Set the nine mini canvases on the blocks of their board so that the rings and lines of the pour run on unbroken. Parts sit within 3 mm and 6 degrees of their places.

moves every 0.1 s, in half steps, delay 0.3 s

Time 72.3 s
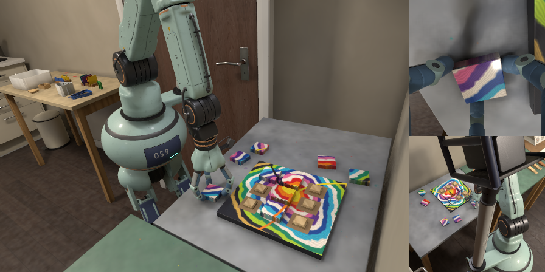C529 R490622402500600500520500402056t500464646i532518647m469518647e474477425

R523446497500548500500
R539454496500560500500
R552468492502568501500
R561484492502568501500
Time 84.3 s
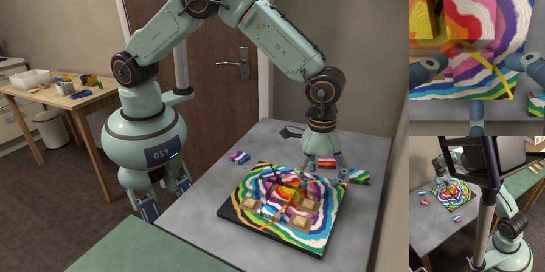C529 R562610395501600500590500543068t500458647i536521647m464521647e502495432

R546504579
R545510577
R538528563
R526542544501498498500
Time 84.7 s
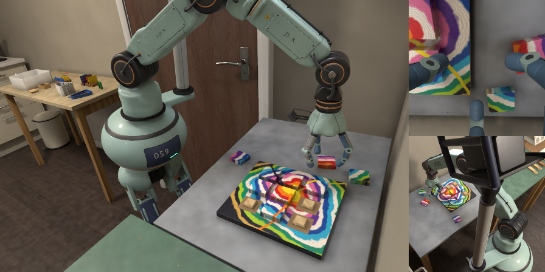C529 R572608412500600500590501544068t500458647i536521647m464521647e507496440

R514538524
R506524507
R502514501
hold
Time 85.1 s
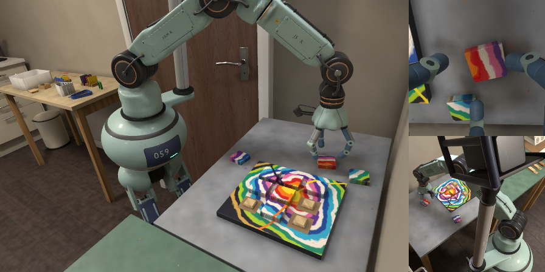C529 R579615424500600500589500545068t500458647i536521647m464521647e512501445

hold
hold
R498512499501500503500
R497526501
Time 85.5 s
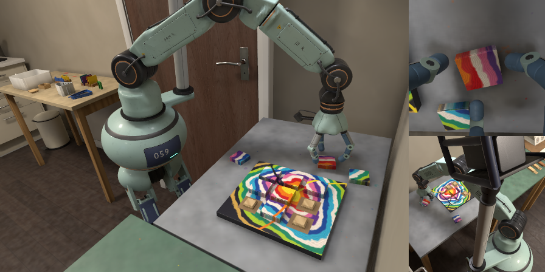C529 R579617424500600500589500545068t500458647i536521647m464521647e513502445

R500528500
R500520500
R500510500
hold
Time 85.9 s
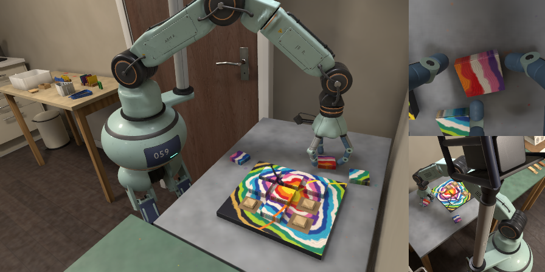C529 R579621424499600500589501545068t500458647i536521647m464521647e514505444

hold
hold
R500500500499500497500t500505500i495498500m504498500
hold
R500500500t500505500i495497500m504498500
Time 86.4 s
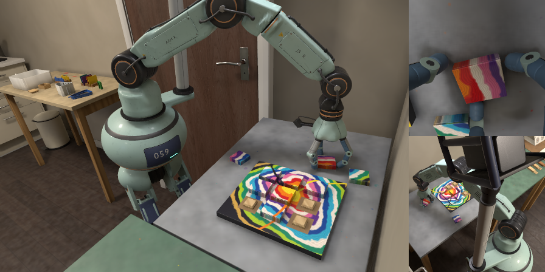C529 R579622424499600500589501545068t500458647i536521647m464521647e514506444

Rt500505500i495497500m504498500
Rt500505500i495497500m504498500
Rt500502499i497498499m503498499
Rt500502499i496498499m504498499
hold
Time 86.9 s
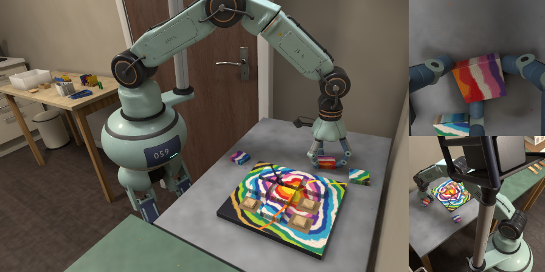C529 R579622424500600500589500545057t500464647i531518647m468519647e514505444

R500498500m503498499
R500492500500502500500
R500476500500508500500
R499460497500516500500
R491448485500532500500
R481444470500546500500
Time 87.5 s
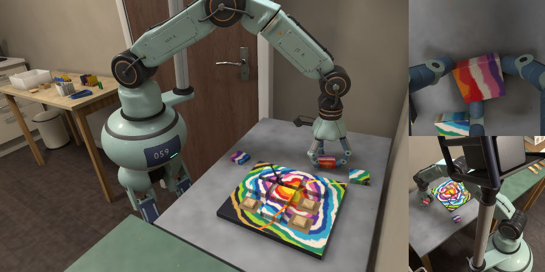C529 R579620424500600500590500543056t500464647i531518647m468518646e513504444

R471456452502560501500
R462474442502568501500
R459488434500570500500
R458496433500570500500
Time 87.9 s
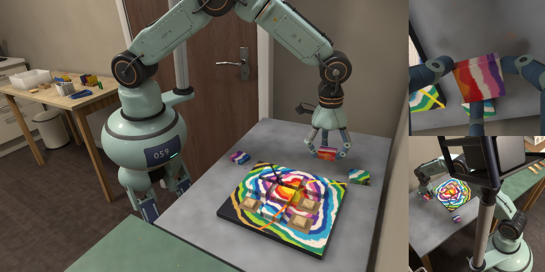C529 R576609418500600500599500512056t500464647i531518647m468518646e508497442

R457500435500570500500
R458500433500572500500
R460500432500570500500
R459502434500568500500i497497499
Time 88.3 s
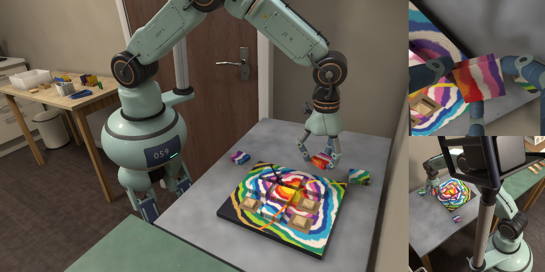C529 R566608404500600500592500460056t500464647i531518647m468518646e503494436

R459502436500570500500
R457504435500570500500
R462510442500562500500
R471518452500554500500
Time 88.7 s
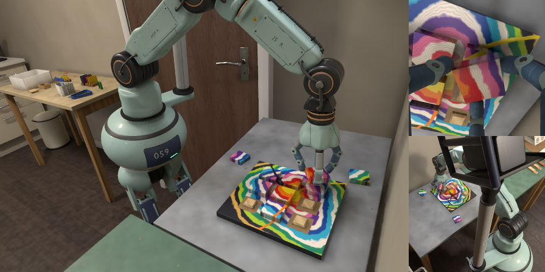C529 R557608390500600500558500419056t500464647i531518647m468518646e499494429

R483520470500540500500
R492516488500522500500
R497510497500510500500
hold
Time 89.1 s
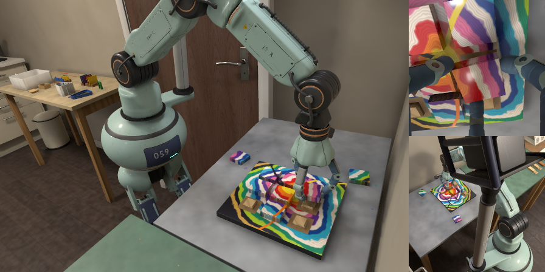C529 R551611379500600500522500402056t500464647i531517647m468518646e496497423

hold
hold
R502510501
R502522501499498502500
R501524498
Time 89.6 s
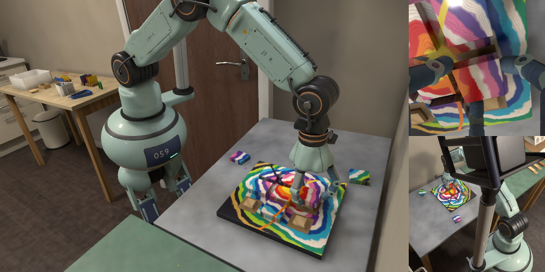C529 R551613379500600500517500402056t500464647i531517647m468518646e496497423

R501518498
R500514500
R500510500
hold
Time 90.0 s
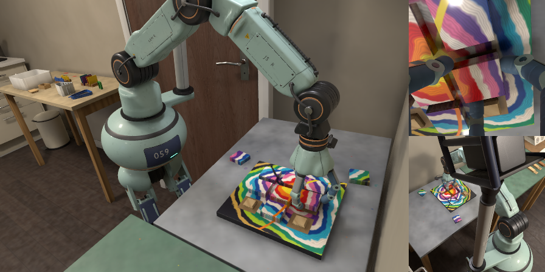C529 R551617379500600500518500402056t500464647i531517647m468518646e498500422

hold
Ri497499499m501499500
R500502500501500498500t500501500i499500500
Rt500499500i501501500m499501500
R498498499t500496500i503501500m497502500
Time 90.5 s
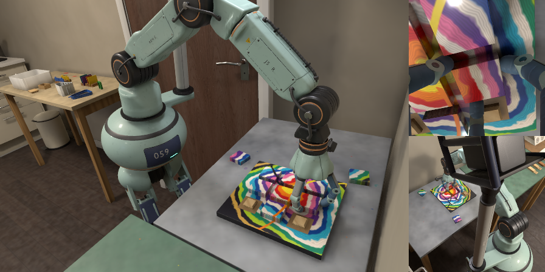C529 R551618379500600500518500402056t500464647i531517647m468518646e498501422

R500490500t500495500i505502500m495503500
R499478502m497502500
R494462513500496500500i503502500m498501500
R483452528500488500500
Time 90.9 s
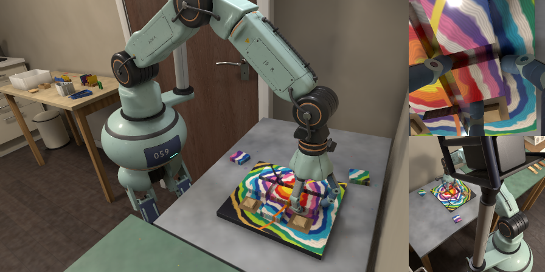C529 R551617379500600500518500402062t500460647i533519647m466520646e498500422

R470462552500476500500
R457482573500466500500
R451494586499458502500
R450498587499452502500
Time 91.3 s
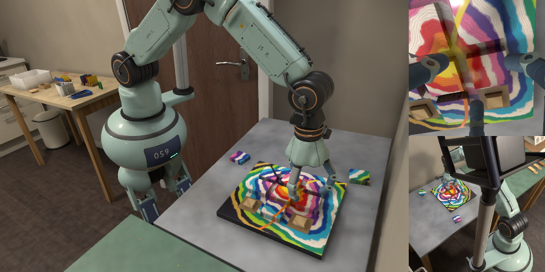C529 R547609385501600500527500404067t500458647i536520647m464521646e494491426

R451500586500450500500
R452500584502450501500
R451500586501450503500
R450500587501450503500
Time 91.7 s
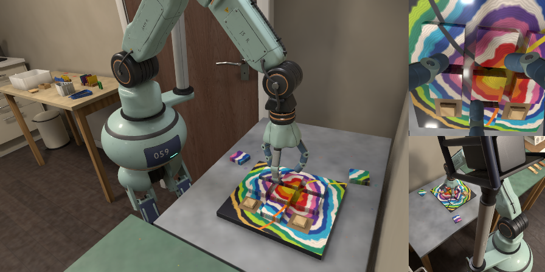C529 R537608404501600499559499419067t500458647i536520647m464521646e488479435

R450500587502450501500
R450502583500450500500
R450506583500450500500
R454510580501452503500
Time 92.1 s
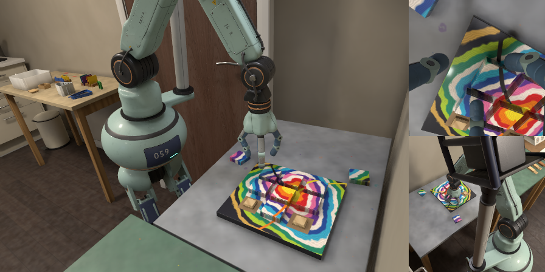C529 R526608422501600500584499446067t500458647i536520647m464521646e484472443

R464526567501456503500
R474540550502462501500
R485538528502474501500
R494528508500484500500
